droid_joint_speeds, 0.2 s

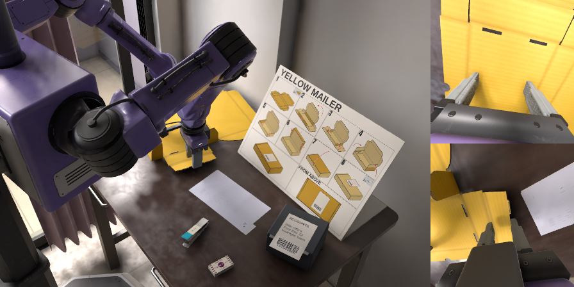R joints 109 11 32 102 -68 -36 109, 438 -95 33, 4 6 -100, -42 -91 -7, 35. L joints 98 10 36 75 -48 -51 -51, 534 115 15, 0 0 -100, 92 -40 0, 91. Torso joints 775. Base. Camera -249 -766 957, 56 48 -67, 65 -76 0

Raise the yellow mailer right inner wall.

[-0.08, -0.03, -0.17, 0.00, -0.09, 0.09, 0.02, 0.64, 0.14, 0.03, 0.01, 0.09, 0.05, -0.07, 0.02, 0.04, 0.000, 0.000, 0.000, 0.01]
